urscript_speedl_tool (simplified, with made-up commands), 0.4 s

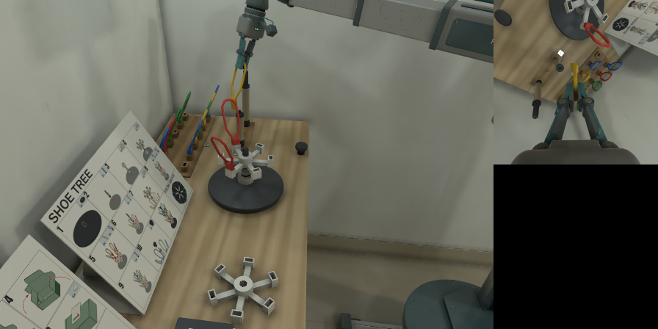R -16 438 1130, -26 95 -20, -75 -33 -57, 5. Base. Camera 749, 0 59 81, 100 1 0

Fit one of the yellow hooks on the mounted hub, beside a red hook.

speedl(in_tool([0.228, 0.026, 0.066, -0.05, 0.17, -0.44]), a=5)
rq_move(255)
set_base([0.000, 0.000, 0.000])
